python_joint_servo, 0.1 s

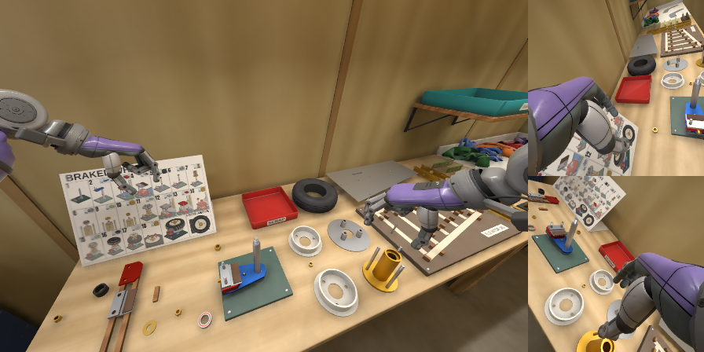R joints 69 82 -37 122 95 -64 -8, 421 -269 1069, 1 0 -100, 72 70 0, 74, tips 15 2 124, 24 91 125, 6 91 125, -10 40 66. L joints 89 68 -48 89 105 -75 -15, 515 309 1119, -8 -23 -97, -81 59 -8, 26, tips 15 -18 124, 16 -74 125, 6 -44 74, -10 -40 66. Torso joints 465. Base. Head 1 33. Camera 160 2 1373, 84 2 -54, 2 -100 0
right.servo_j([1.199, 1.436, -0.652, 2.129, 1.657, -1.118, -0.138])
right.gripper.move(0.074)
right.move_thumb(0.015, 0.002, 0.124)
right.move_index(0.024, 0.091, 0.125)
right.move_middle(0.006, 0.091, 0.125)
right.move_ring(-0.010, 0.040, 0.066)
left.servo_j([1.560, 1.189, -0.830, 1.550, 1.839, -1.311, -0.255])
left.gripper.move(0.026)
left.move_thumb(0.015, -0.018, 0.124)
left.move_index(0.016, -0.074, 0.125)
left.move_middle(0.006, -0.044, 0.074)
left.move_ring(-0.010, -0.040, 0.066)
torso.move(0.465)
base.move(0.000, 0.000, 0.000)
head.move(0.020, 0.573)

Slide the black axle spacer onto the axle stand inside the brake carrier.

right.servo_j([1.199, 1.436, -0.652, 2.129, 1.656, -1.119, -0.137])
right.gripper.move(0.075)
left.servo_j([1.530, 1.204, -0.810, 1.392, 1.852, -1.301, -0.275])
left.gripper.move(0.028)
left.move_thumb(0.015, -0.017, 0.125)
left.move_index(0.015, -0.076, 0.126)
left.move_middle(0.006, -0.044, 0.075)
left.move_ring(-0.010, -0.040, 0.067)
head.move(0.022, 0.570)
